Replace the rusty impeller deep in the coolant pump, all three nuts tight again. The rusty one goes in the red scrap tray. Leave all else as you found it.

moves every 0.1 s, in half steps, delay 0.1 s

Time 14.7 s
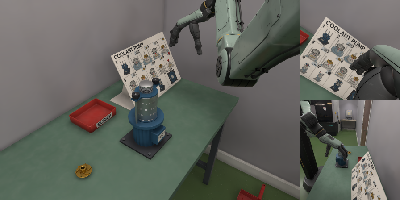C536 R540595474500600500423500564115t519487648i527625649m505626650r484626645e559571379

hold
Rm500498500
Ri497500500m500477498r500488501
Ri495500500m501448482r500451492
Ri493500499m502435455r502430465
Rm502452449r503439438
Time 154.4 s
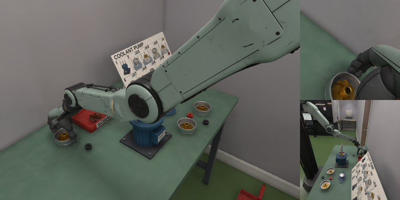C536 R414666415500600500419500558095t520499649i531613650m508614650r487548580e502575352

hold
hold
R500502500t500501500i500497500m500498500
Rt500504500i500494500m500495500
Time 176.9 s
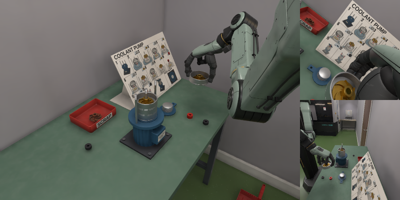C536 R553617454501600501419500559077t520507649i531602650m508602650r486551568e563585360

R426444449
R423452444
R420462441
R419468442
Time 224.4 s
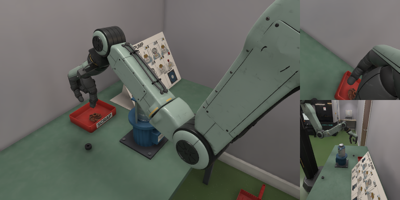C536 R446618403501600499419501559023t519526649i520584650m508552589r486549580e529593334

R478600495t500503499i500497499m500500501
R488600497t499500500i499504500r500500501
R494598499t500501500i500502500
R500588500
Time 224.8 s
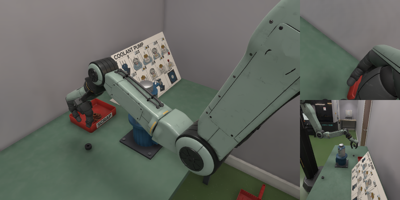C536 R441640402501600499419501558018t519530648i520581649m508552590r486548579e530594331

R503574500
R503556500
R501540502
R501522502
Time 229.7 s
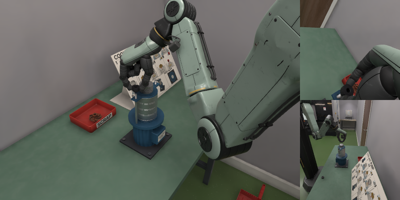C536 R490601404499600500400499508009t519537648i521576649m508554576r486551567e543594340

R498508501t503518495
R498514504
R500518503
R500518500
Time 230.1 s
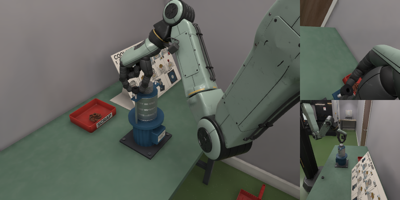C536 R490603404500600500400500508010t520536648i521576649m508554576r486551567e543594339

R500520500
R500518500500506500500
R500512500500530500500
R500504500502556499500
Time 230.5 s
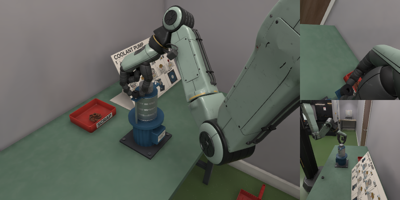C536 R490607404500600500402500518010t520536648i521576649m508554576r486551567e544595335

R502504499502568499500
R502504499500566500500
R500504500500542500500
hold
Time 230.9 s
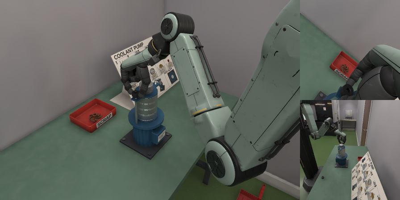C536 R490607404500600500417500556010t519536648i521576649m508554576r486551567e546597327

hold
R500502500t503514496i502487497
R500500500t501505499i501496499
Rt500499500i500501500
R500500500
Rt500499500
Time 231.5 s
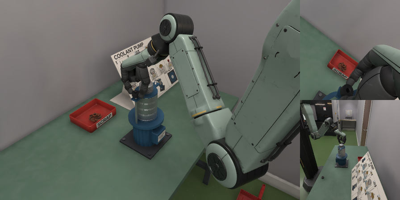C536 R490606404500600500419500558012t519535649i521578650m508554576r486551567e546597325

R502500499t500499500i500501500
R508500494t500497500i499502500
R518502491i499502500
R534502498t500498500
R540502515i500497499
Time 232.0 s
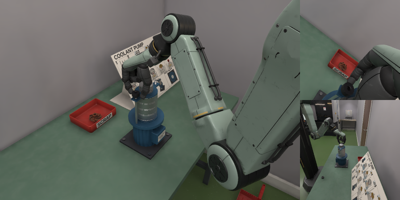C536 R491606403500600500419500558018t519532649i520584650m508554576r486551567e547597324

R496502537i501491498
R448500547i501491498
R452500513t500499500i500498500m500499504r500498504
R475500471i500501501m500498508r500497507
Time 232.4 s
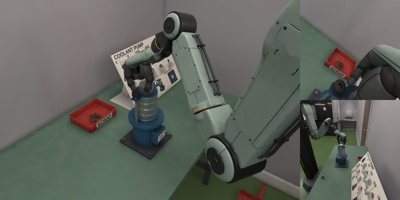C536 R489607410500600500419500558016t519531649i520579649m508554576r486551567e544596330

R472498458i500502501m500499508r500498507
R466498463t508502500
R504500456t511507500r500500502
R547502453t509510499
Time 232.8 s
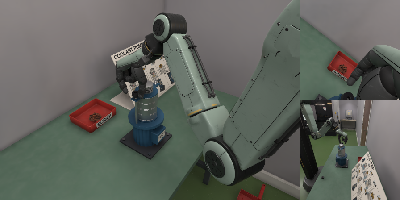C536 R485606402500600500419500558022t518526649i521581650m508553584r486549575e546597324

R545502490t502503500m500500502r500500502
R525500531t498500500i499501500m500500503r500500503
R531500542
R540502537i498495499
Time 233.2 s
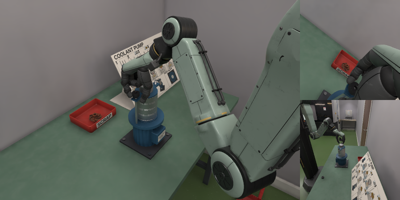C536 R491607400500600500418499557019t522531649i522587651m508553586r486549577e547598322

R499500544i500490499
R449498545i500492499
R451498508i500498500m500500501r500500501
R474500470i500501500m500500502
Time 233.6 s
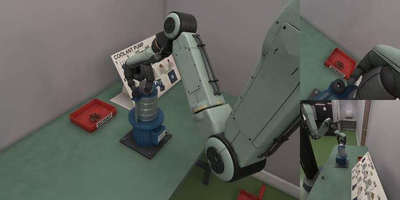C536 R489607410500600500419500558017t520530649i520580650m508553587r486549578e544596330

R472500461
R466500466t507503500
R504500456t509509500
R547502453t507511499
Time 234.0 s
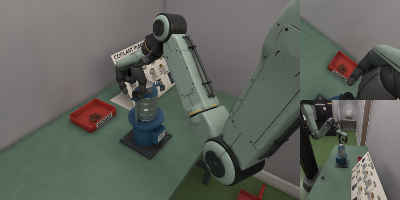C536 R485607402500600500419500558023t518525649i520582650m508552589r486549579e546597324

R545502490t501503500
R525500529t499500500
R531500542t498498500
R538500539t498499500
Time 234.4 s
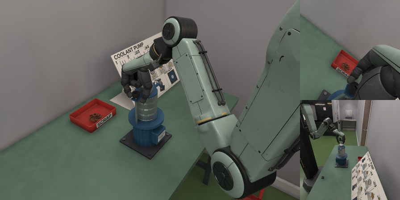C536 R492607401500600500418500557020t521531649i521589651m508552589r486549579e547598323

R499500544t499499500i499490499
R449498545i500492499
R451498508i500498500
R474500470i500501500r500500501
